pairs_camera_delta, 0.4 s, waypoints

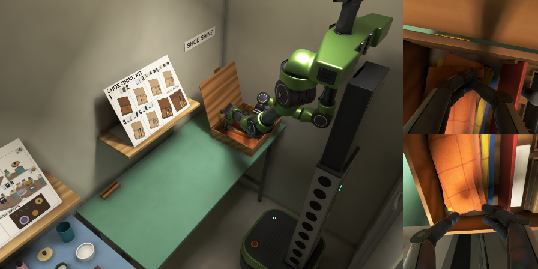R 316 2 1992, -3 78 63, 61 -49 62, 40, tips 0 -29 146, 12 28 147, -12 28 147. L 169 -40 2118, -17 62 76, 55 -58 60, 0, tips 0 1 143, 12 2 146, -12 0 146. Base. Camera 2240, 0 -75 -66

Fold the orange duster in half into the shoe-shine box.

R: position x=+0 y=+0 z=+0 rotation rx=-0.4 ry=-0.3 rz=+0.4 grip=+1 thumb thumb_x=+0 thumb_y=-1 thumb_z=+0 index index_x=+0 index_y=+0 index_z=+0 middle middle_x=+0 middle_y=+1 middle_z=+0 | L: position x=+4 y=-9 z=+6 thumb thumb_x=+0 thumb_y=-22 thumb_z=-14 index index_x=+0 index_y=+18 index_z=-11 middle middle_x=+0 middle_y=+19 middle_z=-11 | base forward=+0 left=+0 turn_left=+0.0
